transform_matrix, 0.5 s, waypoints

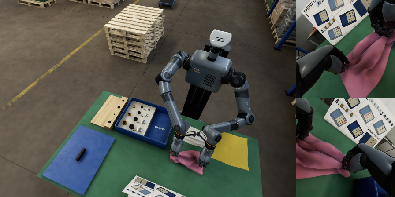R 644 50 885, 0 0 -100, 100 9 0, 0, tips 17 43 124, 25 58 124, 6 53 126, -13 49 121. L 611 215 882, 0 0 -100, -99 -11 0, 0, tips 17 -47 123, 25 -61 124, 6 -61 124, -13 -57 121. Base. Camera 1148 80 1985, -58 -31 -76, -51 86 3
right matrix: -0.088 0.996 0.002 0.644 0.996 0.088 0.000 0.050 0.000 0.002 -1.000 0.885; gripper: 0.000; thumb: 0.017 0.043 0.124; index: 0.025 0.058 0.124; middle: 0.006 0.053 0.126; ring: -0.013 0.049 0.121
left matrix: 0.105 -0.994 -0.001 0.611 -0.994 -0.105 -0.001 0.215 0.001 0.001 -1.000 0.882; gripper: 0.000; thumb: 0.017 -0.047 0.123; index: 0.025 -0.061 0.124; middle: 0.006 -0.061 0.124; ring: -0.013 -0.057 0.121
base: 0.000 0.000 0.000

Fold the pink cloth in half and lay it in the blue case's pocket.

right matrix: -0.097 0.995 0.002 0.642 0.995 0.097 0.001 0.049 0.000 0.002 -1.000 0.912; thumb: 0.018 0.055 0.120; index: 0.024 0.054 0.123; middle: 0.006 0.048 0.123
left matrix: 0.114 -0.993 -0.001 0.611 -0.993 -0.114 -0.001 0.215 0.001 0.001 -1.000 0.911; thumb: 0.018 -0.053 0.120; index: 0.025 -0.058 0.123; middle: 0.006 -0.058 0.124; ring: -0.014 -0.057 0.121
